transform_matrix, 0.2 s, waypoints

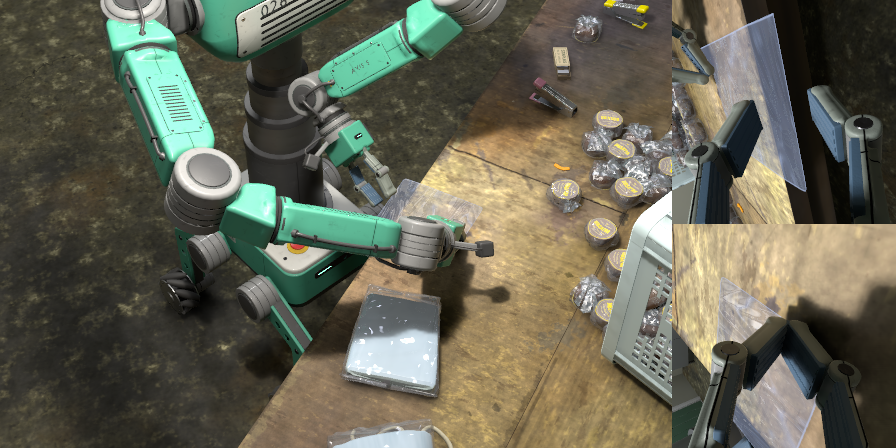R 530 -26 14, -24 69 -68, 23 -64 -73, 0. L 364 -52 12, 82 1 -58, -56 -21 -80, 34. Base. Camera 1380 -970 1464, -52 42 -74, 65 76 -3
right matrix: 0.942 0.227 -0.245 0.530 0.334 -0.644 0.688 -0.026 -0.001 -0.730 -0.683 0.014; gripper: 0.000
left matrix: 0.130 -0.561 0.817 0.364 -0.978 -0.209 0.012 -0.052 0.164 -0.801 -0.576 0.012; gripper: 0.034
base: 0.000 0.000 0.000

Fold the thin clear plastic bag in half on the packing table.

right matrix: 0.943 0.228 -0.245 0.529 0.334 -0.646 0.686 -0.025 -0.002 -0.729 -0.685 0.013
left matrix: 0.130 -0.563 0.817 0.364 -0.978 -0.208 0.012 -0.051 0.163 -0.800 -0.577 0.012
